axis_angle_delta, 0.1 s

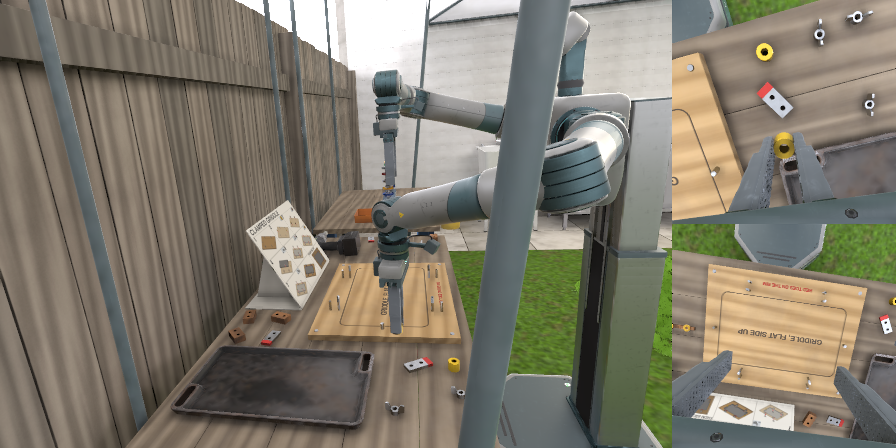R 556 104 1175, 0 0 -100, 0 100 0, 128. L 539 455 893, 0 0 -100, 11 99 0, 24. Base. Camera 495 1292 1372, 19 -94 -27, -98 -18 -8

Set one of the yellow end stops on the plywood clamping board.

right position: 0.0 0.0 0.0; rotation: 0.53 -0.84 0.11 0.1
left position: 2.7 -8.2 0.1; rotation: 0.00 0.00 -1.00 14.0; gripper: 1.8
base: 0.0 0.0 0.0
